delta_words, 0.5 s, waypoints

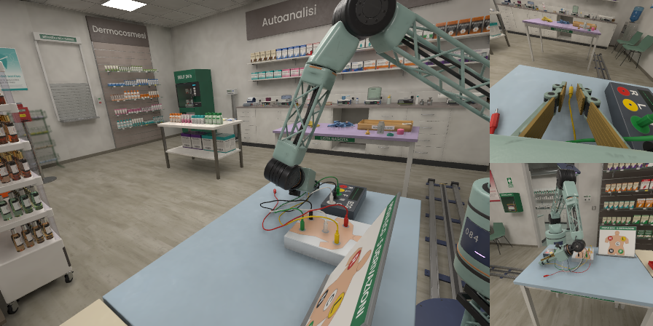R 260 423 962, 47 47 75, 84 0 -54, 28. Camera 451, -2 30 95, 100 6 0

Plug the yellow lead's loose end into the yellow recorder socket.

R down 2 close 28
